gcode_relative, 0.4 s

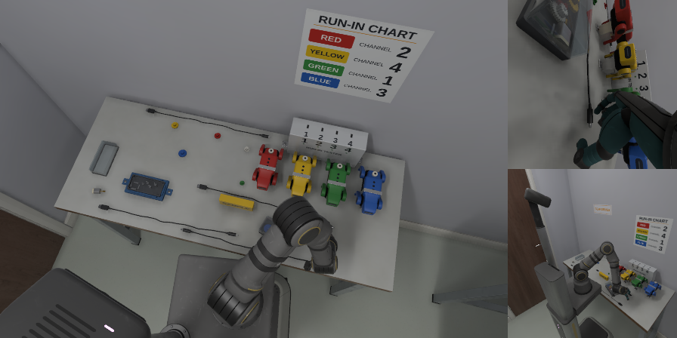R 311 -282 17, 16 -47 -87, 95 32 0, 32, tips 13 8 93, 13 69 93, 5 37 62. Base. Camera 13 -56 1245, 38 4 -92, 10 -100 0

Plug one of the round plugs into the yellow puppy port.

G91 G1 X7.9 Y-1.9 Z5.9 A2.1 B-1.0 C-11.9 S18.2
M100 (thumb) -0.4 2.7 -0.2
M100 (index) -0.1 -6.6 -0.3
